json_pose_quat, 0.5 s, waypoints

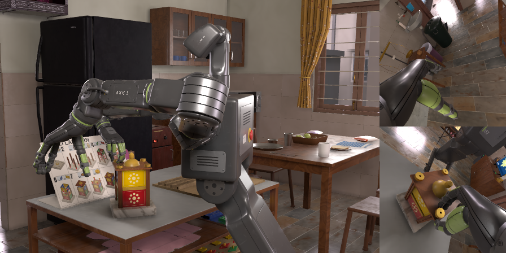R 532 -282 209, 0 0 -100, -91 42 0, 31, tips 15 24 124, 24 69 126, 7 70 125, -10 40 66, -21 39 60. L 314 400 326, 1 0 -100, -100 0 -1, 96, tips 15 12 123, 21 -106 124, 4 -106 125, -13 -107 122, -28 -104 102. Base. Camera -313 1326 574, 31 -94 -12, -95 -31 1
{"right": {"position": [0.532, -0.282, 0.209], "rotation": [0.002, 0.539, -0.843, 0.000], "gripper": 0.031, "thumb": [0.015, 0.024, 0.124], "index": [0.024, 0.069, 0.126], "middle": [0.007, 0.070, 0.125], "ring": [-0.010, 0.040, 0.066], "little": [-0.021, 0.039, 0.060]}, "left": {"position": [0.314, 0.400, 0.326], "rotation": [0.001, -0.707, 0.707, -0.003], "gripper": 0.096, "thumb": [0.015, 0.012, 0.123], "index": [0.021, -0.106, 0.124], "middle": [0.004, -0.106, 0.125], "ring": [-0.013, -0.107, 0.122], "little": [-0.028, -0.104, 0.102]}, "base": [0.000, 0.000, 0.000]}

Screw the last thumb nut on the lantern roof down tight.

{"right": {"position": [0.531, -0.283, 0.209], "rotation": [0.003, 0.457, -0.889, 0.004], "gripper": 0.017, "thumb": [0.015, 0.031, 0.124], "index": [0.024, 0.060, 0.126], "middle": [0.007, 0.061, 0.125]}, "left": {"position": [0.314, 0.399, 0.326]}}
